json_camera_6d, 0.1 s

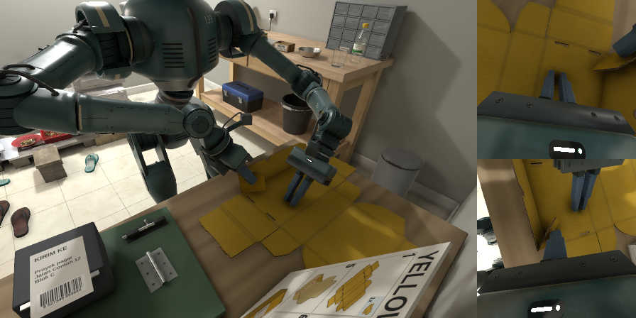R 31 50 628, 56 61 56, 54 23 -81, 0. L 134 100 633, -46 87 16, -64 -46 61, 11. Base. Camera 1286, 3 -81 -59
{"right": {"position": [0.031, 0.050, 0.628], "rotation": [0.623, -0.755, 0.203, 0.544, 0.231, -0.807], "gripper": 0.000}, "left": {"position": [0.134, 0.100, 0.633], "rotation": [-0.609, -0.180, -0.773, -0.644, -0.457, 0.613], "gripper": 0.011}, "base": [0.000, 0.000, 0.000]}

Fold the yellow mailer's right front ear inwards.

{"right": {"position": [0.036, 0.037, 0.657], "rotation": [0.622, -0.757, 0.202, 0.543, 0.231, -0.807], "gripper": 0.000}, "left": {"position": [0.130, 0.108, 0.643], "rotation": [-0.611, -0.165, -0.774, -0.640, -0.473, 0.606], "gripper": 0.012}, "base": [0.000, 0.000, 0.000]}
